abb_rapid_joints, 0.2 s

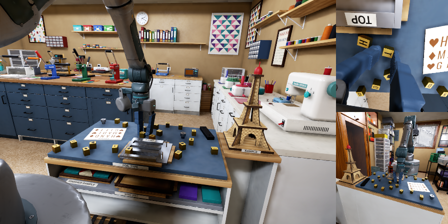R joints -10 47 96 0 36 12, 605 99 33, 1 0 -100, 3 100 0, 27. Torso joints 206. Base. Camera 11 -259 340, 89 35 -30, 38 -92 3
MoveAbsJ [-9.8,46.8,96.4,-0.4,36.2,11.6], vmax, fine, tool0;
g_MoveTo 26.6;
Set_torso [205.7];
Set_base [0.0,0.0,0.0];

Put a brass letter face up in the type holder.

MoveAbsJ [-9.8,46.9,96.4,-0.4,36.2,11.6], vmax, fine, tool0;
g_MoveTo 19.6;
Set_base [0.0,0.1,0.0];
